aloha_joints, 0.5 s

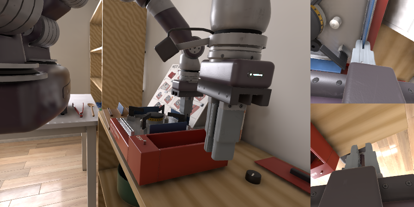R joints 23 18 16 121 0 25 -8, 348 -314 150, 0 0 -100, -26 -97 0, 14. L joints -24 42 27 67 0 44 114, 500 -6 93, 1 0 -100, 100 0 1, 2. Torso joints 718. Base. Camera 158 -492 262, 41 88 -22, 91 -41 7
[-0.416, 0.726, 0.468, 1.174, -0.005, 0.769, 1.991, 0.02, 0.404, 0.312, 0.284, 2.105, -0.005, 0.441, -0.136, 0.15, 0.718, 0.000, 0.000, 0.000]

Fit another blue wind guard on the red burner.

[-0.411, 0.723, 0.470, 1.178, 0.010, 0.767, 1.975, 0.00, 0.405, 0.312, 0.282, 2.103, -0.004, 0.444, -0.137, 0.15, 0.717, 0.000, 0.000, 0.000]
